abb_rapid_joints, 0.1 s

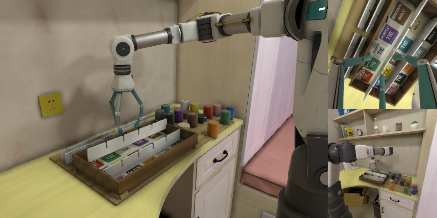R joints 84 49 -94 85 -95 80 60, 570 -243 127, 1 0 -100, -92 40 -1, 69, tips 0 -42 200, 35 20 200, -35 21 199. Torso joints 390. Base. Camera 199 515 494, 26 -91 -34, -96 -28 0
MoveAbsJ [84.0,48.9,-93.7,84.7,-94.9,80.1,60.1], vmax, fine, tool0;
g_MoveTo 69.4;
Set_thumb [0.0,-41.8,199.5];
Set_index [35.2,20.2,199.7];
Set_middle [-35.4,20.6,199.4];
Set_torso [390.1];
Set_base [0.0,0.0,0.0];

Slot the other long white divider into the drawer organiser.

MoveAbsJ [83.1,47.1,-93.6,81.4,-94.3,79.7,58.6], vmax, fine, tool0;
g_MoveTo 77.4;
Set_thumb [0.0,-45.2,199.5];
Set_index [39.2,22.3,199.7];
Set_middle [-39.2,22.3,199.4];
Set_base [0.2,0.0,0.0];
